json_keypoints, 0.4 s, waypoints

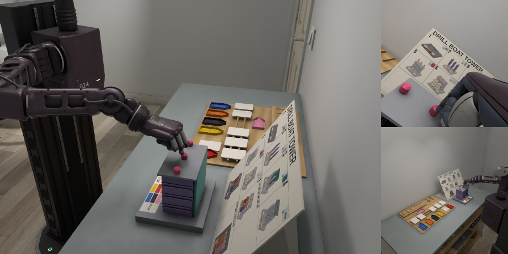R 609 -166 988, 31 21 -93, 88 30 37, 0, tips 18 37 68, 14 40 105, 5 37 62, -9 34 55, -18 33 50. Base. Camera 996 -730 1419, -47 74 -47, 84 54 1
{"arm": {"points": [571.0, -191.5, 1098.8, 599.9, -169.0, 984.1, 617.5, -163.1, 991.4], "thumb": [17.8, 37.1, 67.6], "index": [14.4, 40.4, 104.6], "middle": [5.4, 36.7, 62.4], "ring": [-8.7, 33.6, 55.1], "little": [-18.4, 32.7, 50.3]}, "base": [0.0, 0.0, 0.000]}

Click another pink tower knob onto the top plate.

{"arm": {"points": [576.9, -192.3, 1102.0, 601.5, -171.8, 985.9, 619.4, -165.8, 992.5], "thumb": [17.8, 36.8, 67.7], "index": [13.6, 41.2, 104.6], "middle": [5.3, 36.6, 63.0], "ring": [-8.8, 33.6, 55.0], "little": [-18.3, 32.7, 50.2]}, "base": [0.0, 0.1, 0.000]}
